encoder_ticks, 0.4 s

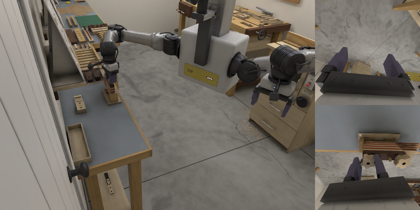R joints 90 78 -83 125 -86 95 -119, 391 -374 148, 0 0 -100, -23 -97 0, 35. L joints 10 115 12 123 123 -94 35, 322 410 316, 0 0 -100, 0 -100 0, 94. Torso joints 355. Base. Camera 1080 531 784, -62 -52 -59, -65 76 2
3068,2933,1106,3475,1067,3135,695,35,2165,3352,2181,3448,3443,975,2443,94,355,0,0,2048

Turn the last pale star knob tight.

3068,2931,1103,3471,1067,3134,1331,1,2165,3351,2179,3450,3441,976,2443,94,357,0,0,2048
